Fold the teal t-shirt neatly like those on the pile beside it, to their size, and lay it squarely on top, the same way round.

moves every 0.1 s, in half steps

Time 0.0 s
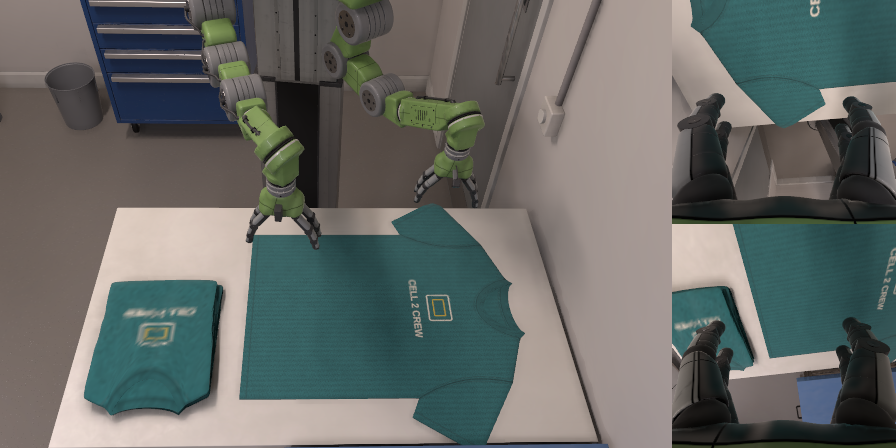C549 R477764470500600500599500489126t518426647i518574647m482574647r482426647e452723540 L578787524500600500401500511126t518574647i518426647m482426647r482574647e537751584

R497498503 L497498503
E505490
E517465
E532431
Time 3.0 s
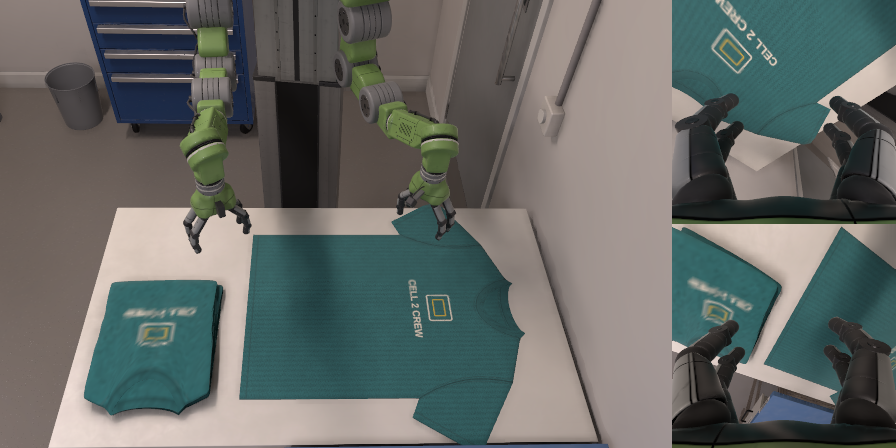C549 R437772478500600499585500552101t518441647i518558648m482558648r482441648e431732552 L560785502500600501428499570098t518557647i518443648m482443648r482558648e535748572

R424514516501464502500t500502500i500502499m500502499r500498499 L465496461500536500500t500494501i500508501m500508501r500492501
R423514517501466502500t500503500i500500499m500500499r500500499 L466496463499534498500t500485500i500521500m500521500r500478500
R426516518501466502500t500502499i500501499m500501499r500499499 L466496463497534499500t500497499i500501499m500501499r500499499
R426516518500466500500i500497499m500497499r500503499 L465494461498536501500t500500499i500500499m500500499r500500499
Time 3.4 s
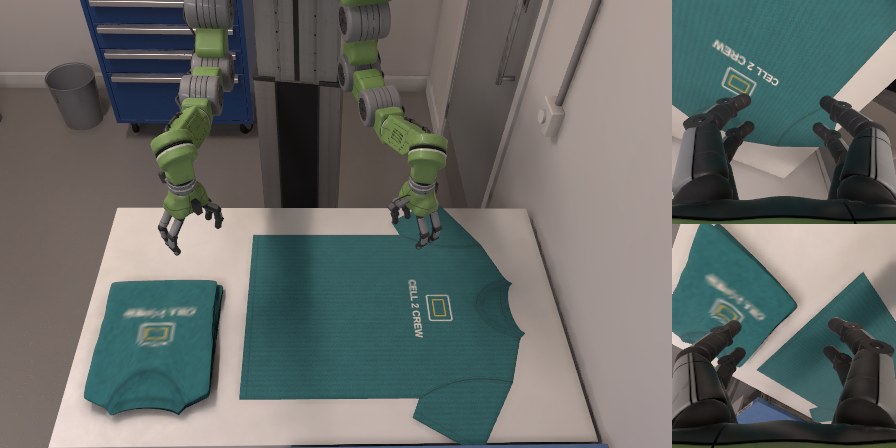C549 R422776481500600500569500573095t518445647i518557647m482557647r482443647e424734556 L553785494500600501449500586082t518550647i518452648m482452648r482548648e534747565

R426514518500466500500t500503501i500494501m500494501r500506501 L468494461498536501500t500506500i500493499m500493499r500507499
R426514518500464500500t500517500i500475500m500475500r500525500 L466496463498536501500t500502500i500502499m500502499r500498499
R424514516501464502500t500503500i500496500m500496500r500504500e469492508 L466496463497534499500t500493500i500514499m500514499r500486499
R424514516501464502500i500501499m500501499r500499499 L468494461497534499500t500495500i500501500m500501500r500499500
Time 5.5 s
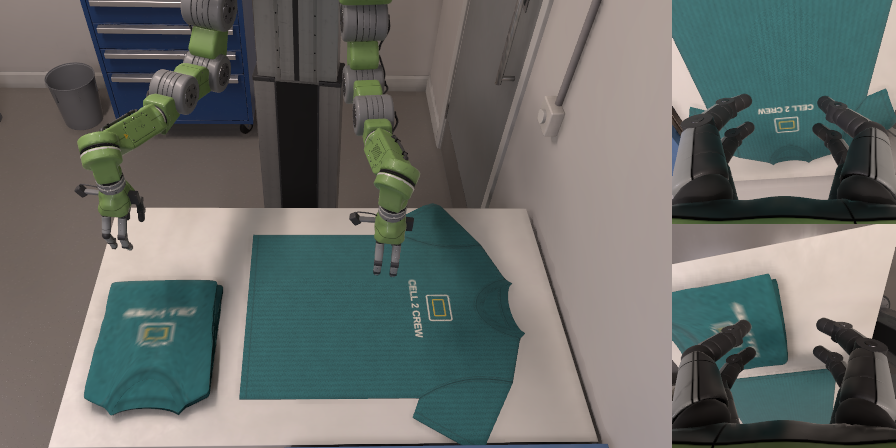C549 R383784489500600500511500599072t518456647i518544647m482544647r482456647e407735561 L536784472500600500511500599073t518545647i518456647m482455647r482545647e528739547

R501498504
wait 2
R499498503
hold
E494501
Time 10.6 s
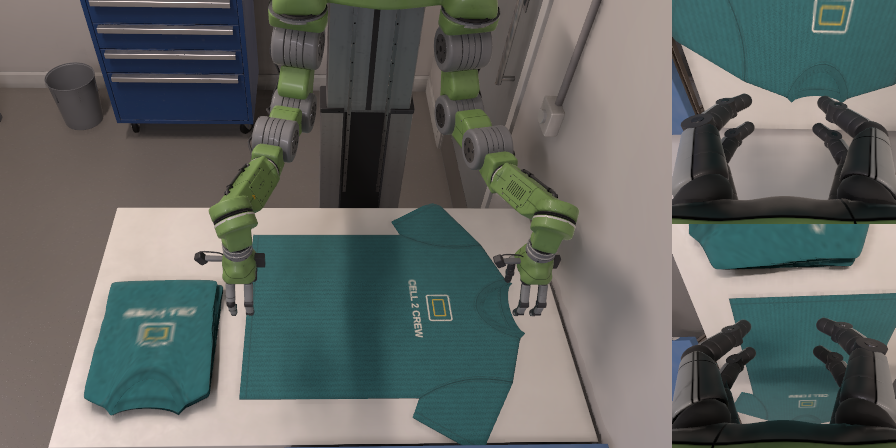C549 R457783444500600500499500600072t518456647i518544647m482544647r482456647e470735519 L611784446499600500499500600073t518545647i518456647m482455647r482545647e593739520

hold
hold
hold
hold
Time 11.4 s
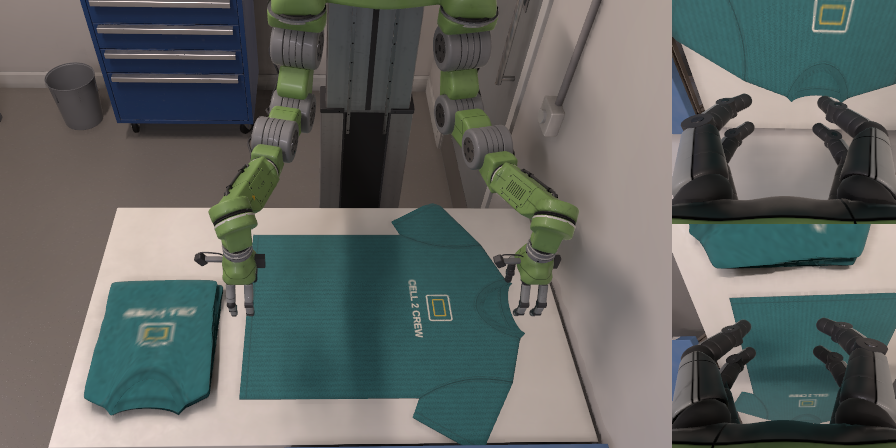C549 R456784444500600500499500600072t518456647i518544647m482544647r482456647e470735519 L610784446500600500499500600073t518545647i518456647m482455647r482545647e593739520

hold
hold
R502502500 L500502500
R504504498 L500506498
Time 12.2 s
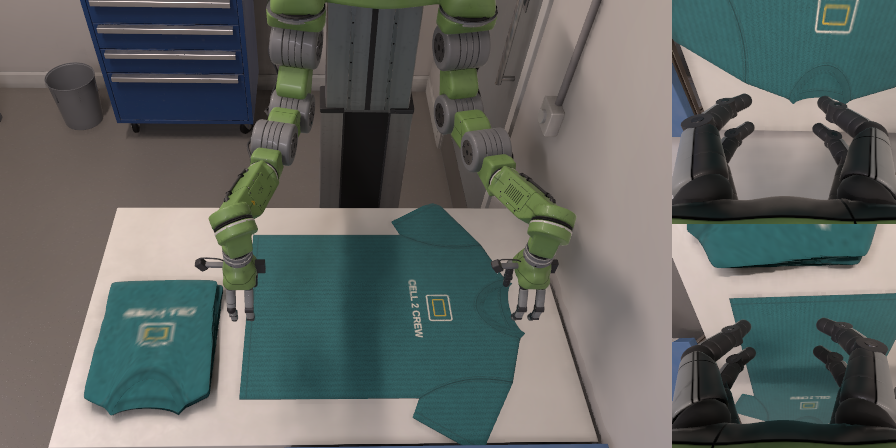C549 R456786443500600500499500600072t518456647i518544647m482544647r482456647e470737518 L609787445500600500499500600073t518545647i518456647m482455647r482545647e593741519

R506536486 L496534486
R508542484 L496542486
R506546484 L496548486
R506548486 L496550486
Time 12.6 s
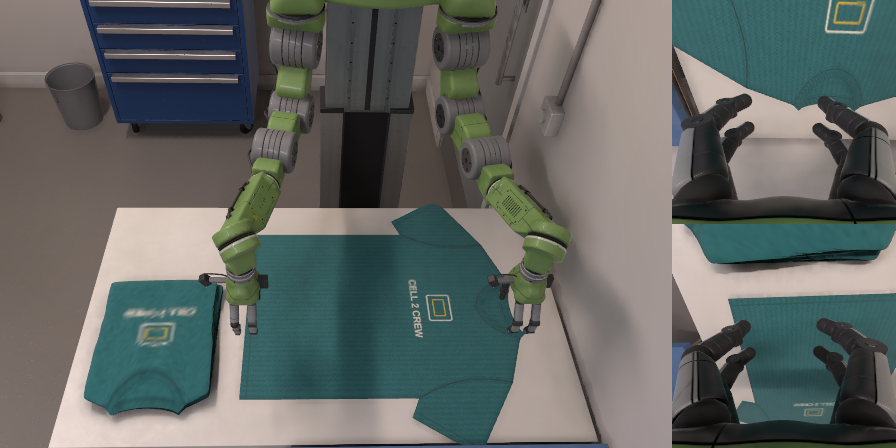C549 R457796439500600501499499600073t518456647i518544647m482544647r482456647e471741515 L608796441500600501499499600073t518545647i518456647m482455647r482545647e593745516

R506552488 L496552488
R506554490 L496552490
R504554492 L498552492
R502552494498498500500 L498552494
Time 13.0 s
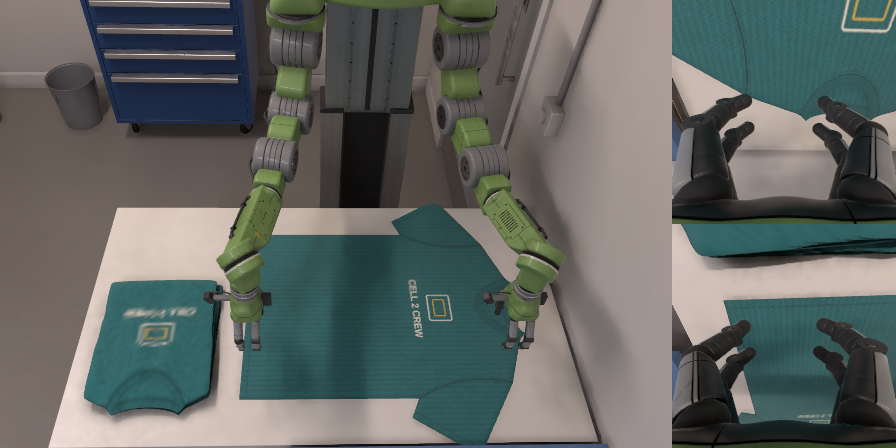C549 R459808436500600501499499600073t518456647i518544647m482544647r482456647e471746512 L608808439500600501499499600073t518545647i518456647m482455647r482545647e593750514

R502552498 L498554498
R502554500 L498554500
R500550500 L500550500
R500546500 L500546500
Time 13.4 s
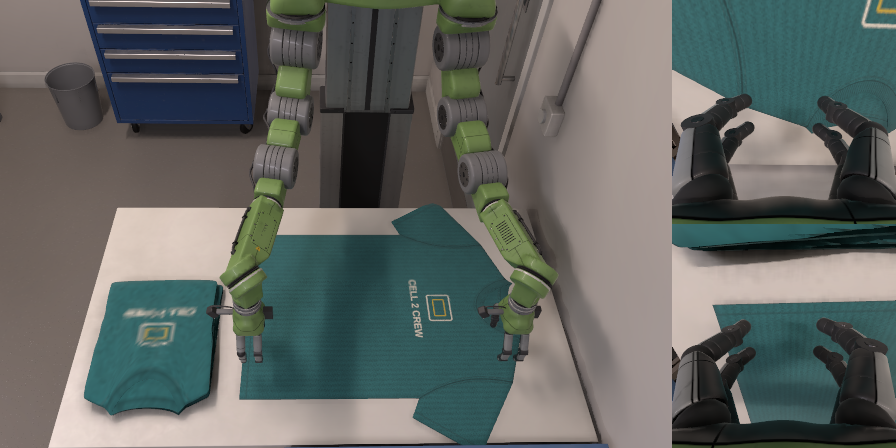C549 R459819435500600501498499600073t518456647i518544647m482544647r482456647e471750511 L607819438500600501499499600073t518545647i518456647m482455647r482545647e593754513

R500540502 L500538502
R502534502 L500532502
R500526502 L500526502
R500520504 L500520504
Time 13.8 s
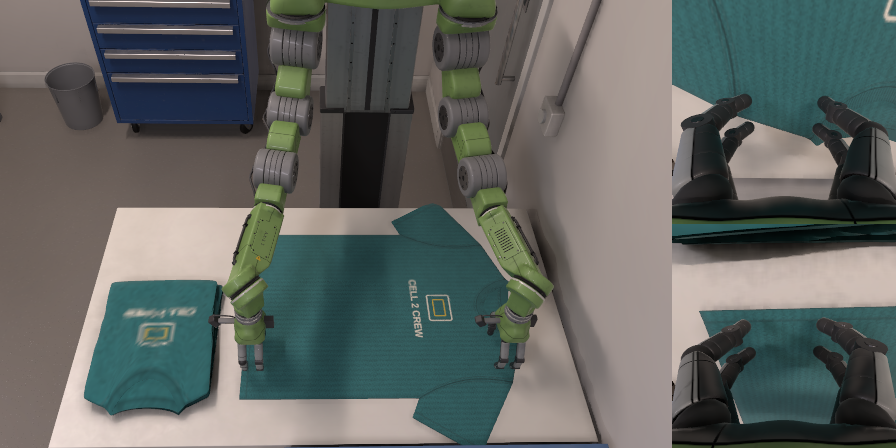C549 R459827435500600501498499600073t518456647i518544647m482544647r482456647e471752510 L607827437500600501499499600073t518545647i518456647m482455647r482545647e593756513

R500512502 L500512504
R500508504 L500508504
hold
hold
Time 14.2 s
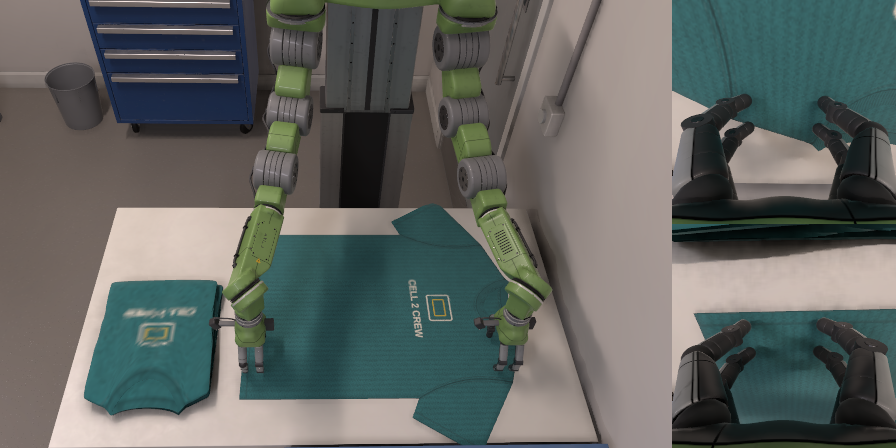C549 R459830435500600500498500600073t518456647i518544647m482544647r482456647e471753510 L607829437500600500499500600073t518545647i518456647m482455647r482545647e593756513

hold
hold
L500498502
hold
R502498504
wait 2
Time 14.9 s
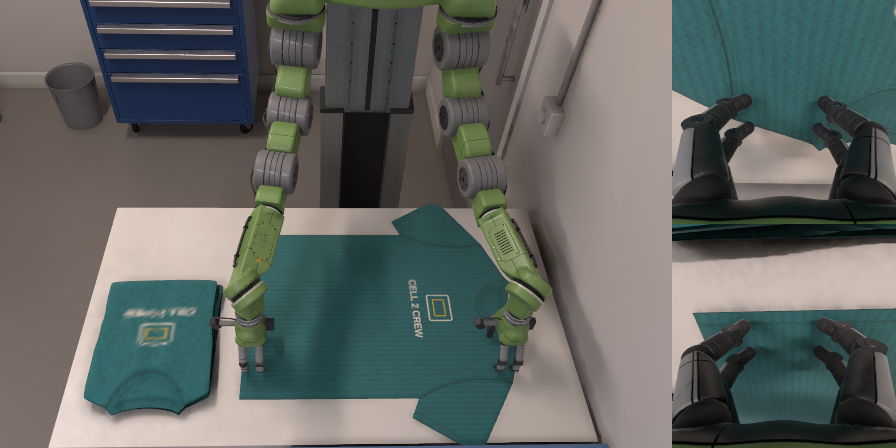C549 R459830435500600500498500600073t518456647i518544647m482544647r482456647e471753510 L607829437500600500499500600073t518545647i518456647m482455647r482545647e593756513

hold
R500498502
R500500502 L500500504
R500502502 L500504504
R500506504 L498506504
R500508504 L498506502
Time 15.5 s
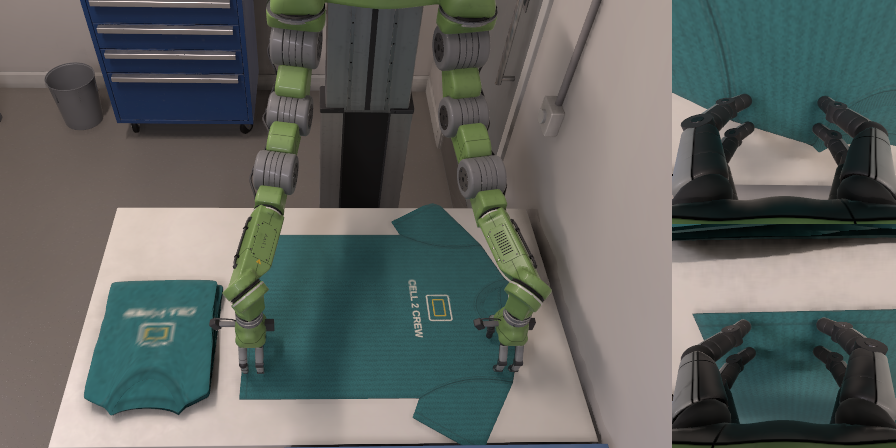C549 R459830435500600500498500600073t518456647i518544647m482544647r482456647e471753510 L607830437500600500499500600073t518545647i518456647m482455647r482545647e593757513

R500508502 L498506502
R500506502 L500506502
R500506504 L500506502
L500504504
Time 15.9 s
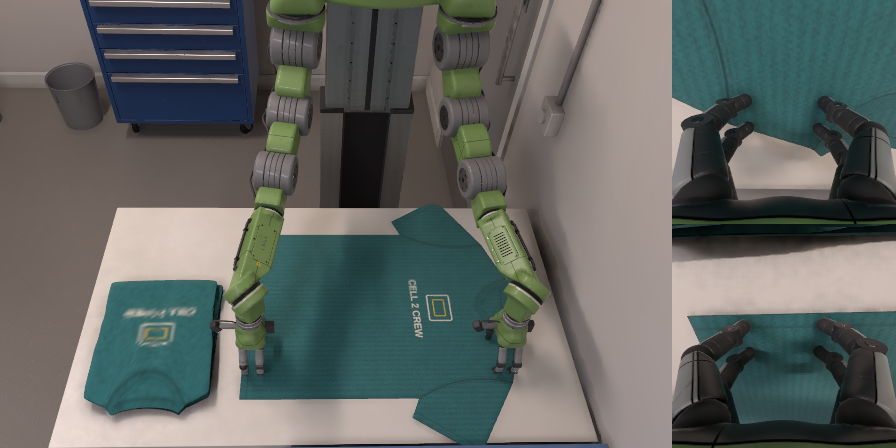C549 R459832435500600500498500600073t518456647i518544647m482544647r482456647e471753510 L607832437500600500499500600073t518545647i518456647m482455647r482545647e593757512

R500502504
Li500499500r500499500
L500500502m500501500
hold
hold
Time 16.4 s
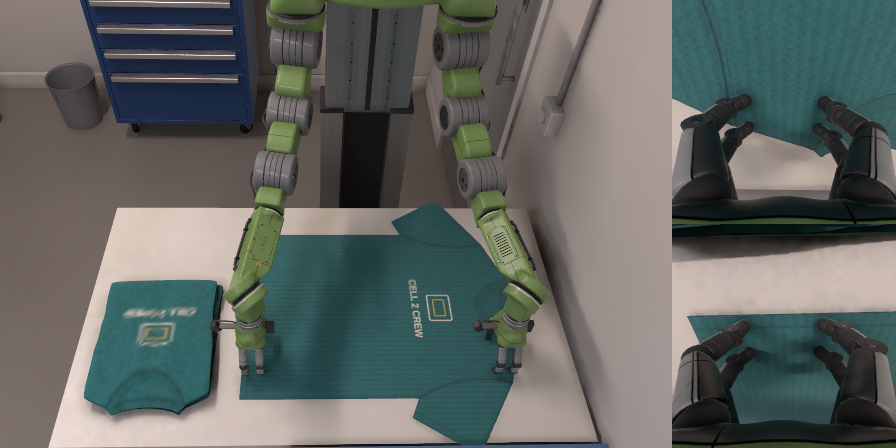C549 R459832435500600500498500600073t518456647i518544646m482544647r482456647e471753510 L607832437500600500499500600073t518545647i518456647m482455647r482544647e593757512

Rt500502499i500498500m500498500r500502500 Lt500498500i500502500m500502500r500498500
Rt500508499i500487499m500487499r500513499 Lt500491499i500513499m500513499r500487499
Rt500518498i500474496m500474496r500526496 Lt500481498i500527496m500527496r500473496
Rt500522496i500469493m500469493r500531493 Lt500477496i500532493m500532493r500468493
Rt500515497i500480495m500480495r500520495 L500500502t500484497i500521495m500521495r500479495
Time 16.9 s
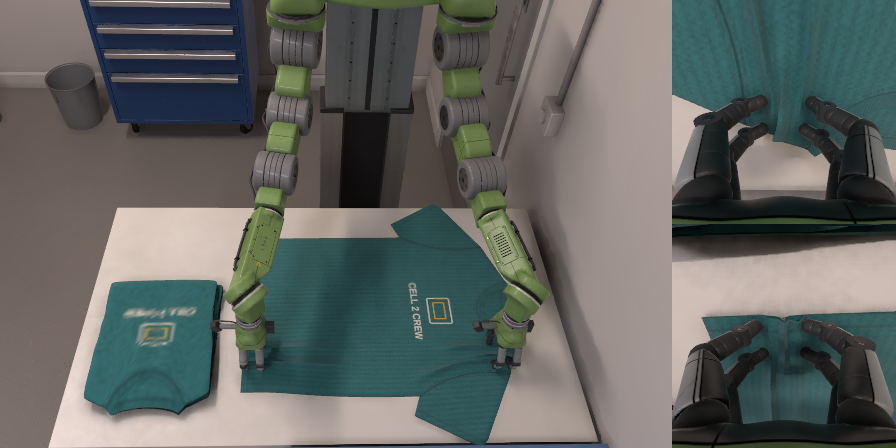C549 R459833435500600500498500600033t518473644i518522643m482522643r482478643e471753510 L607833437500600500499500600031t518526645i518479643m482479643r482521643e593757512

Rt500502500i500497500m500497500r500503500 Lt500497499i500503499m500503499r500496499
R500498502t500488503i500515505m500515505r500485505 Lt500512502i500484504m500484504r500516504
Rt500482503i500524505m500524505r500476505 Lt500519503i500474505m500475505r500525505
Rt500484502i500520503m500520503r500480503 Lt500515503i500478504m500478504r500522504
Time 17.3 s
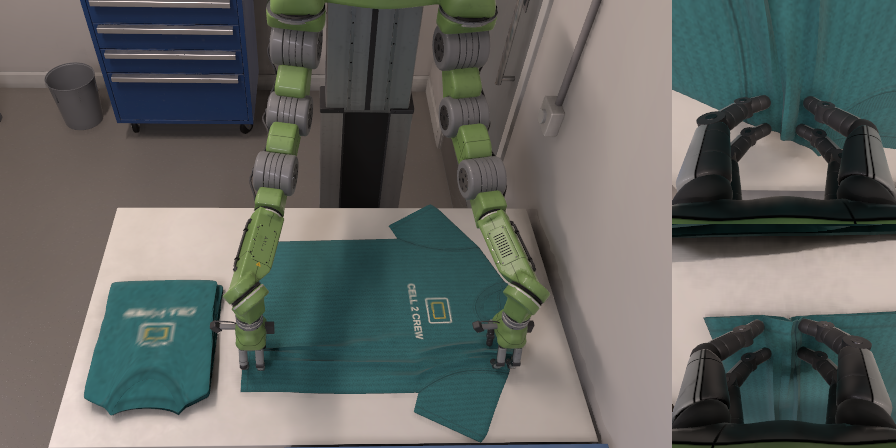C549 R459832434500600500498500600044t518468646i518527645m482527645r482472646e471753510 L607833437500600500499500600043t518532645i518473645m482473645r482527645e593757512

Rt500489501i500516501m500516501r500485501
Rt500493501i500511501m500511501r500490501 Li500492501r500508501
Ri500509500m500508500r500492500 Lt500501500i500494500m500498500r500506500
Rt500498500i500506500m500506500 Lr500506500
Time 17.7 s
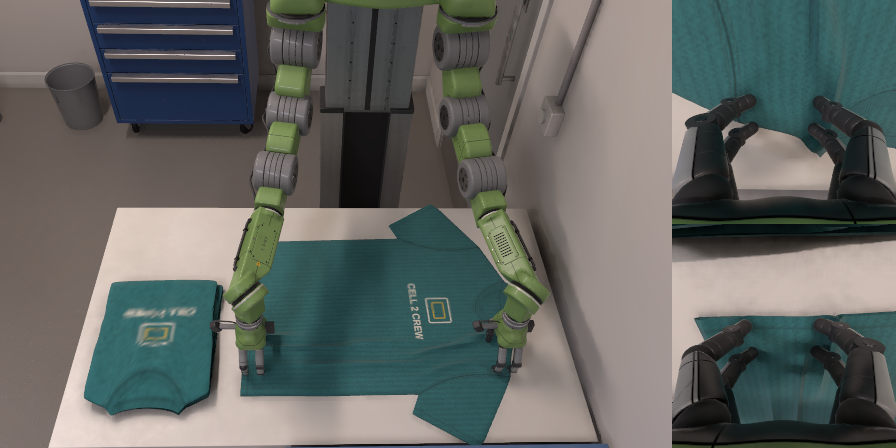C549 R459832434500600500498500600070t518456647i518542646m482542647r482458647e471753509 L607832437500600500499500600063t518539647i518461647m482460647r482539647e593757512

Rt500503500i500498500m500498500r500502500 L498502504t500497500i500504500m500504500r500496500
Rt500504499i500495500m500495500r500505500 Lt500491498i500514498m500513498r500486498
Rt500505500 Lt500485497i500524496m500522496r500477496
Rt500507499i500489499m500489499r500511499 Lt500485497i500522495m500521495r500478495
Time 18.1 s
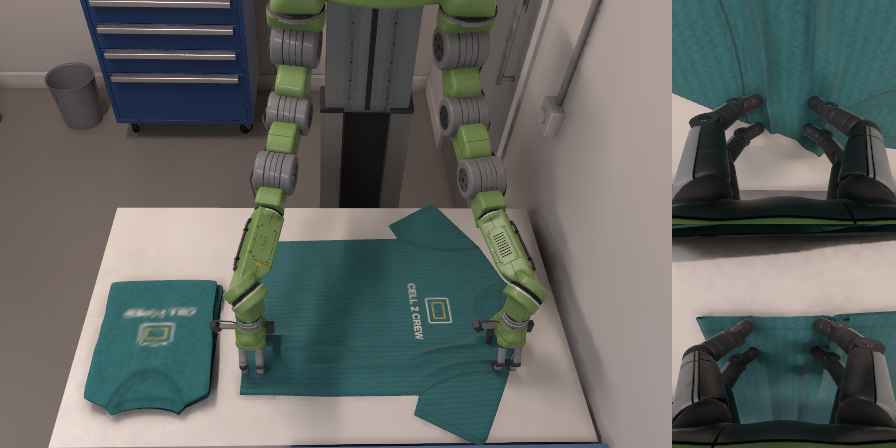C549 R459832434500600500498500600064t518460646i518540646m482540646r482460647e471753509 L607833437500600500499500600042t518530645i518472645m482472645r482527645e593757512

Rt500522496i500469493m500469493r500531493 Lt500490499i500512498m500512498r500488498
Rt500532490i500456484m500456484r500544484 Li500504501m500503501r500496501
Rt500525492i500468488m500468488r500532488 Lt500499501i500498502m500498502r500502502
Rt500510498i500489498m500489498r500511498 Lt500506502i500491503m500491503r500509503
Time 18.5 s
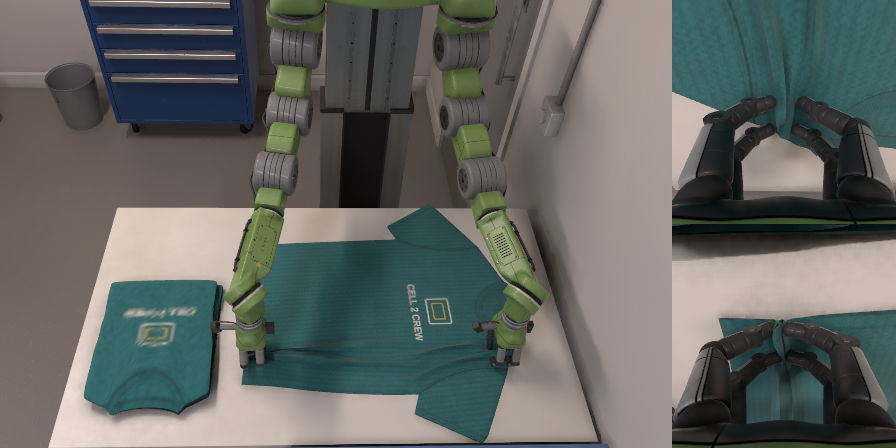C549 R459833435500600500498500600003t518487640i518506637m482508639r482492638e471753510 L607833437500600500499500600022t518521644i518483644m482482644r482517644e593757512

Rt500502503i500501505m500498503r500502503 Lt500512503i500484503m500485503r500516503
Rt500500503i500503505m500501503r500499504 Lt500513502i500483502m500484502r500517502
Ri500504503m500502502r500498502 Lt500511501i500485501m500488501r500515501
Rt500500501i500503502m500501502r500498502 Lt500508500i500489500m500493500r500511500
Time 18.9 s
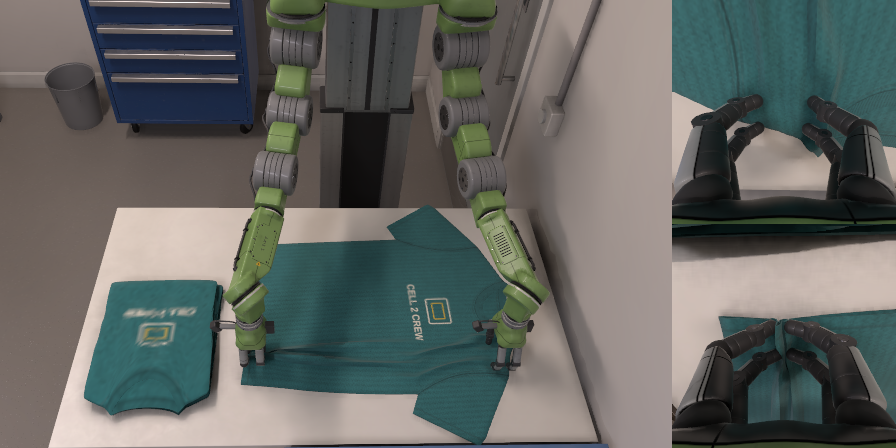C549 R459833435500600500498500600007t518486644i518509643m482510643r482490643e471753510 L607832437500600500499500600052t518534647i518467646m482466647r482533646e593757512

Rt500499501i500503502m500502502r500497502 Li500492500r500509500
Ri500503502m500503502r500497502 Lt500503500
Rt500497502i500505502m500504502r500496502 Lt500496499i500506500m500507499r500494500
Rt500490502i500511502m500511502r500489502 Lt500480496i500528494m500527493r500472494
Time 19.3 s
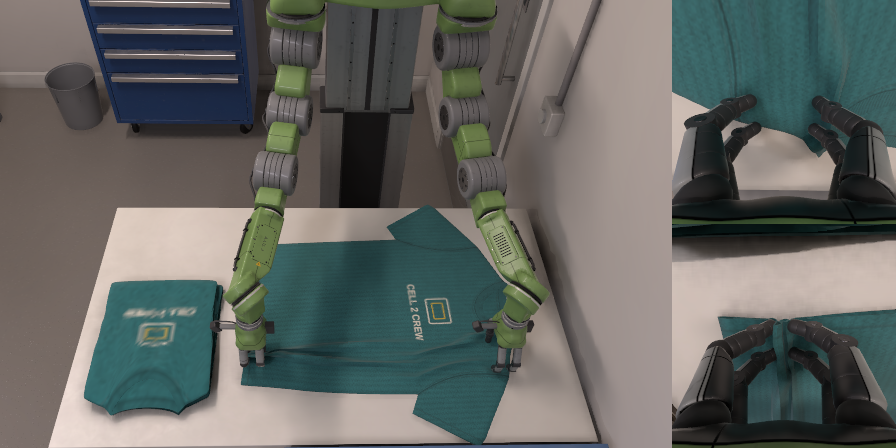C549 R459833435500600500498500600011t518485645i518512645m482513645r482487645e471753510 L607833437500600500499500600059t518538646i518463646m482465646r482538646e593757512

Rt500484502i500518502m500518502r500482502 Lt500467489i500545483m500543482r500454483
Rt500483501i500519501m500518501r500481501 Lt500467487i500544479m500543479r500455479
Rt500487500i500516500m500516500r500484500 Lt500481494i500523491m500522491r500477491
Rt500491500i500512500m500512500r500488500 Lt500493500i500507501m500511499r500489498
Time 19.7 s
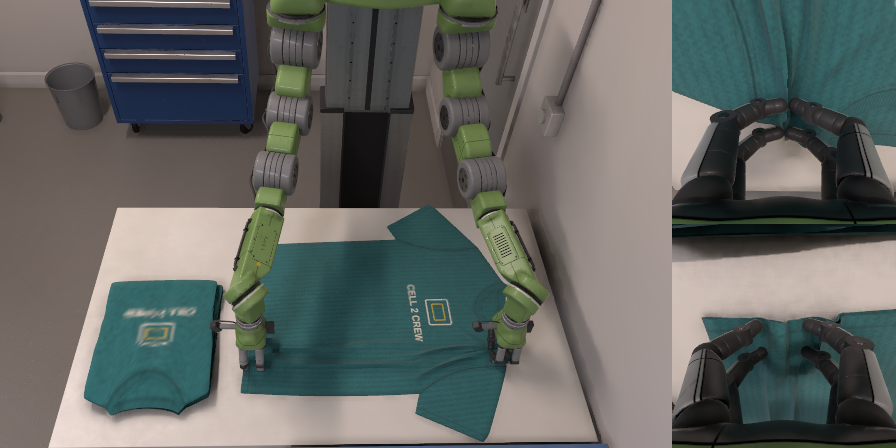C549 R459832434500600500498500600047t518468647i518531646m482530646r482469646e471753510 L607833437500600500499500600000t518512640i518495637m482493639r482508639e593757512

Rt500494500i500508500m500509500r500492500 Lt500498502i500500503m500504502r500496501
Lt500499501i500498503m500502502r500498501
Rt500499500i500501500m500501500r500499500 Lt500500501i500496503m500499502r500499501
Rt500516497i500478496m500478496r500522496 Lt500508502i500488504m500490503r500508503
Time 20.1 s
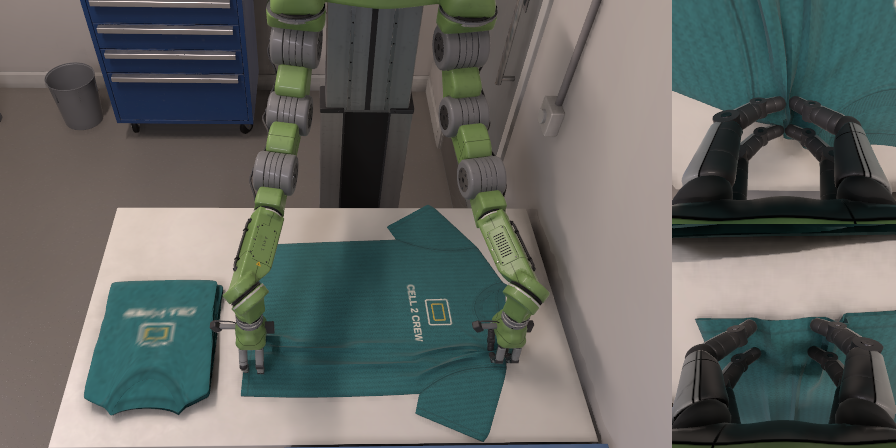C549 R459832434500600500498500600058t518463646i518537646m482537646r482463646e471753509 L607833437500600500499500600003t518512644i518493642m482493643r482509643e593757512

Rt500530491i500459486m500459486r500541486 Lt500516503i500479505m500480504r500519504
Rt500538485i500450475m500450475r500551475 Lt500517502i500478503m500478503r500521503
Rt500525490i500468484m500468484r500532484 Lt500515501i500480502r500517501
Rt500513497i500486496m500482494r500518494 Lt500510500i500484501r500512500
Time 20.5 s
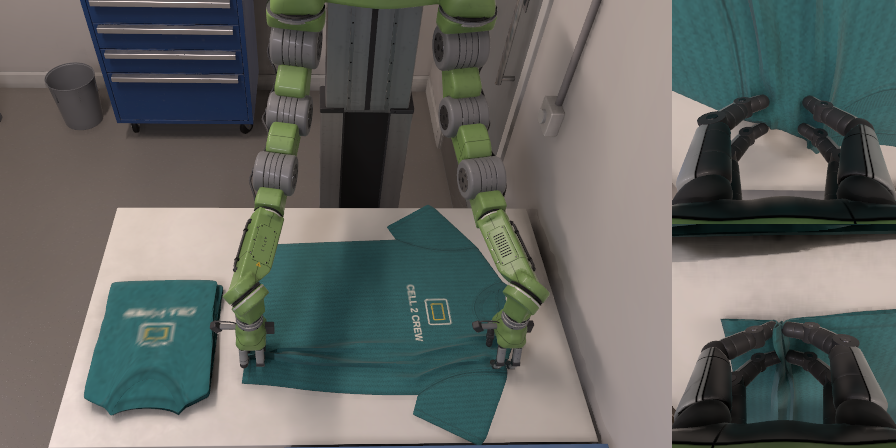C549 R459833435500600500498500600002t518488640i518506637m482508639r482491639e471753510 L607833437500600500499500600041t518530646i518473646m482472647r482527646e593757512

Rt500506500i500493501m500490499r500510499 Lt500507500i500488501r500509500
Rt500502501i500499502m500496501r500504501 Li500491501r500506501
Rt500500501i500501502m500498501r500502501 Lt500497501i500502501m500501500r500498501
Rt500494502i500509503m500507502r500493502 Lr500496501
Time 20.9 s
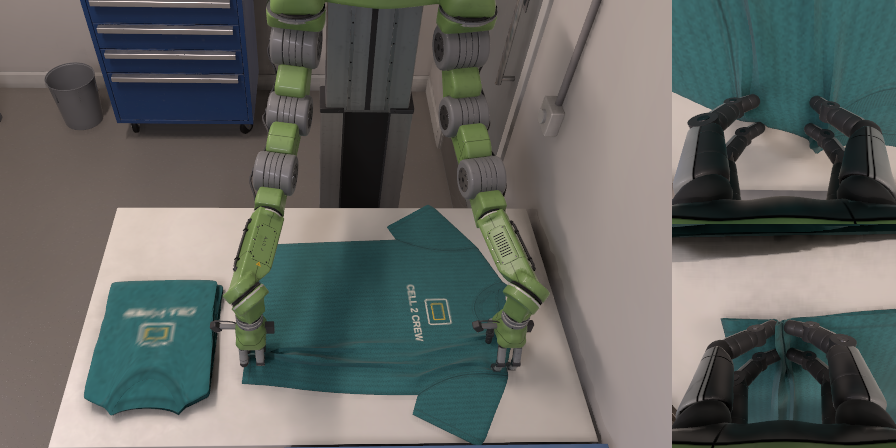C549 R459833435500600500498500600005t518487644i518508642m482510643r482490643e471753510 L607833437500600500499500600053t518535646i518466646m482469647r482533646e593757512

Rt500486503i500518504m500516503r500484503 Lt500495500i500505500
Rt500484502i500519503m500519503r500481503 Lt500493498i500510498m500511498r500491498
Rt500486502i500516502m500515502 Lt500481495i500527492m500528491r500473492
Rt500490501i500511501m500511501r500490501 Lt500474491i500536485m500537484r500463485
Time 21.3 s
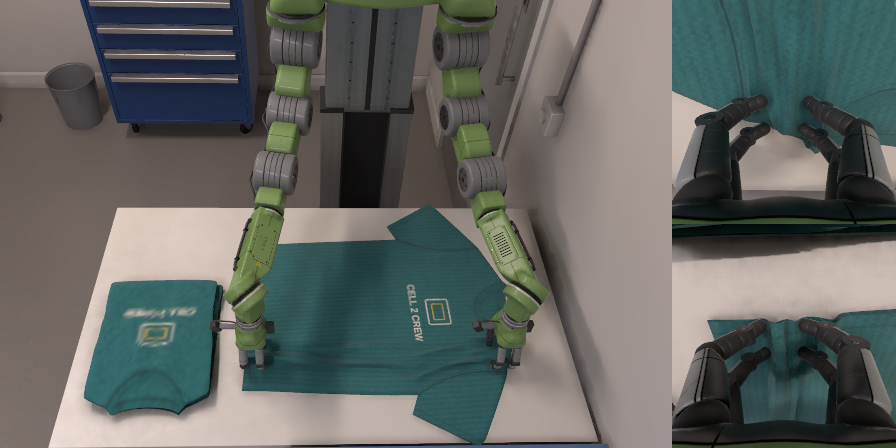C549 R459832435500600500498500600038t518472646i518526646m482526646r482474646e471753510 L607833437500600500499500600029t518524645i518479644m482481644r482521644e593757512

Ri500508501r500494501 Lt500483495i500522492m500523492r500477492
Rm500506501r500495501 Lt500495500i500505501m500507500r500493500
Rt500499500i500501500m500501500r500499500 Lt500499502i500499503m500505501r500495500
Rt500515497i500480495m500480495r500520495 Lt500505503i500491505m500495503r500504502
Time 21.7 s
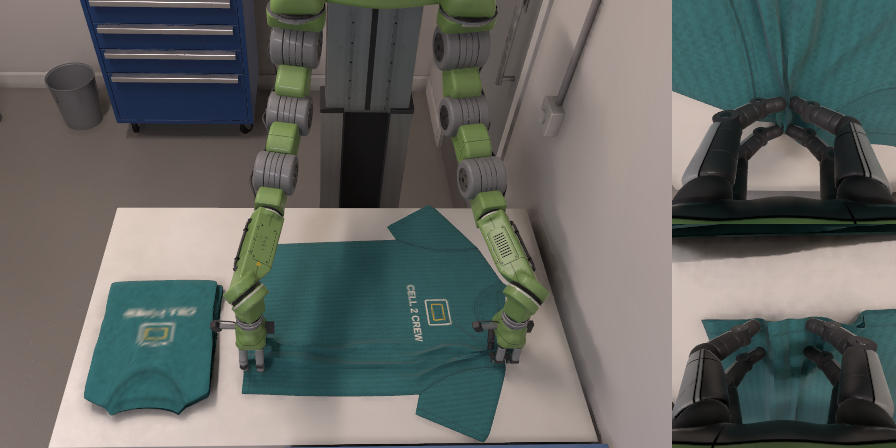C549 R459832434500600500498500600048t518468646i518531646m482531646r482469646e471753509 L607833437500600500499500600002t518512643i518494641m482492643r482510643e593757512

Rt500529490i500461484m500461484r500539484 Lt500513503i500482506m500484504r500514503
Rt500537483i500451473m500452473r500548473 Lt500515503i500480505m500481504r500517504
Rt500524490i500470485m500469484r500530484 Lt500512502i500483503
Rt500513496i500484495m500481493r500520492 Lt500508501i500486502r500508501
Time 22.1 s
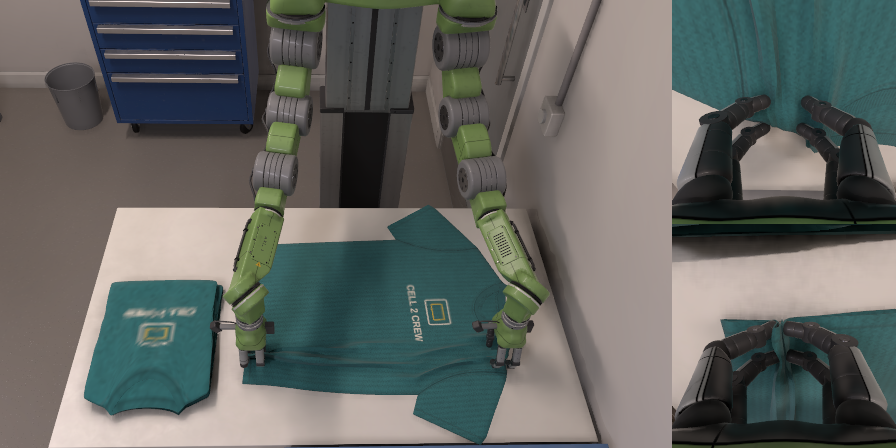C549 R459833435500600500498500600002t518488642i518506639m482508640r482491640e471753510 L607832437500600500499500600035t518527646i518476646m482474647r482524646e593757512

Rt500507499i500491499m500488498r500512497 Lt500505501i500489502r500506501
Rt500503500i500497501m500494500r500506500 Lr500505501
Rt500502501i500499501m500496500r500505500 Lt500499500i500499501m500502500r500501500
Rt500499501i500503502m500500501r500501501 Lt500494499i500507499m500509498r500492498
Rt500493502i500511503m500509502r500492502 Lt500482494i500524492m500525491r500476491
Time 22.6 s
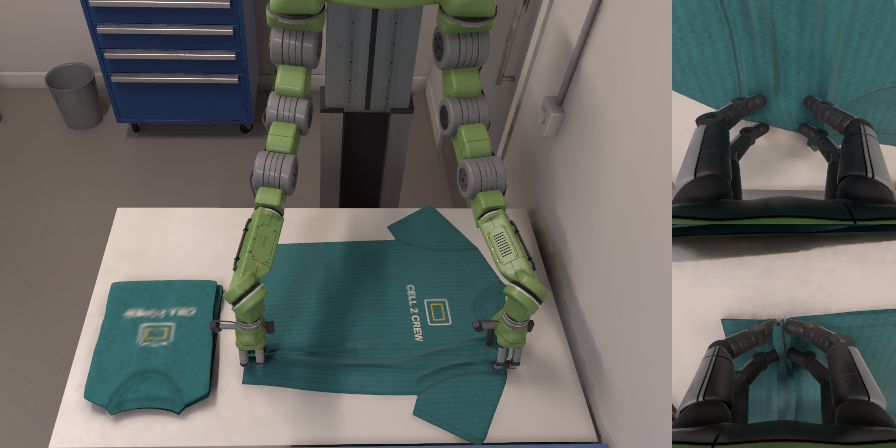C549 R459833435500600500498500600006t518487645i518509643m482510644r482490644e471753509 L607832437500600500499500600039t518528647i518473646m482476647r482525646e593757512

Rt500488502i500516503m500514502r500485502 Lt500473489i500537483m500536482r500463483
Rt500489502i500515503m500514502r500485503 Lt500480492i500528488m500526488r500473488
Rt500491502i500512502m500512502r500487502 Lt500494500i500507499m500510498r500489498
Rt500493501i500509501m500509501r500491501 Lt500499502i500501503m500505501r500495501
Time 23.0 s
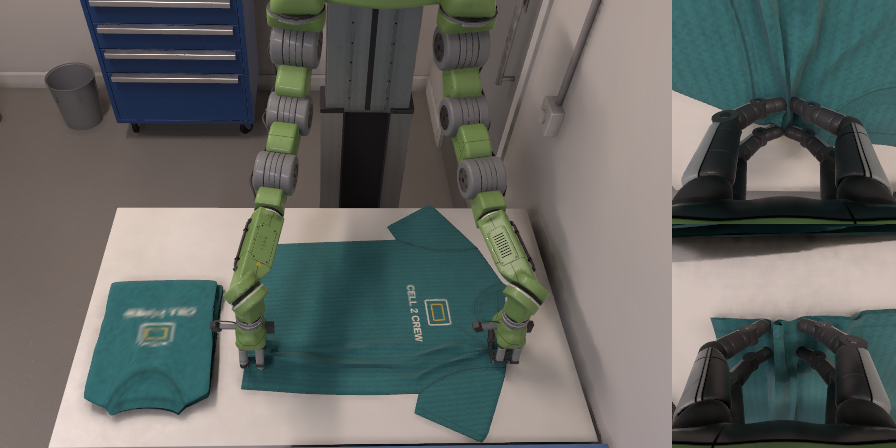C549 R459832434500600500498500600032t518476647i518524646m482524646r482476646e471753510 L607833437500600500499500600000t518511642i518495640m482492641r482508641e593757512

Lt500500502i500498503m500503501r500498501
Rt500501500i500500501m500499500r500501500 Lt500501501i500498502m500502500r500498500
Rt500512497i500484496m500484496r500516496 Lt500503501i500495502m500498501r500502501
Rt500526491i500465486m500466486r500534486 Lt500507502i500489503m500491502r500509502
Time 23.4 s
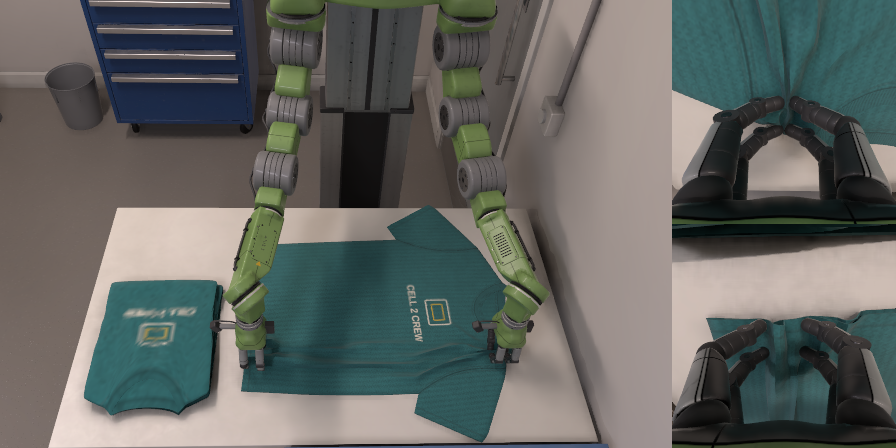C549 R459832434500600500498500600031t518476646i518524646m482523646r482476646e471753509 L607833437500600500499500600005t518513644i518492643m482492644r482509644e593757512

Rt500534482i500454472m500454473r500546473 Lt500510502i500486503m500486503r500514503
Rt500522489i500471484m500471484r500530484 Lt500509502i500487503m500487502
Rt500514495i500482492m500481492r500519492 Lt500507501i500489502
Rt500510497i500487496m500486495r500514495 Lt500502501i500493502m500499500r500503501
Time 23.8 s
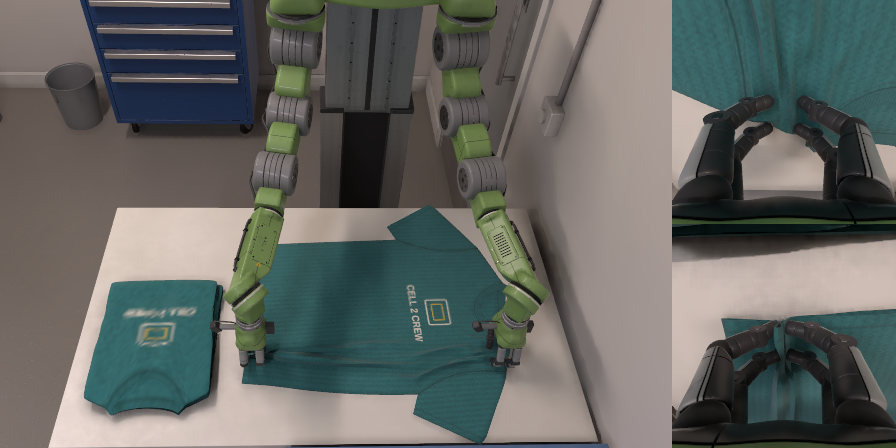C549 R459833435500600500498500600002t518489643i518508641m482509642r482491642e471753510 L607833437500600500499500600027t518523646i518480646m482478646r482521646e593757512

Rt500505499i500492498m500491498r500509498 Lt500497500i500503500m500506499r500495499
Rt500497501i500504502m500503501r500497501 Lt500488497i500516496m500517495r500484495
Rt500491503i500512504m500511504r500489504 Lt500481493i500526489m500526489r500474489
Rt500491503i500513504m500512504r500488504 Li500521491m500521491r500479491
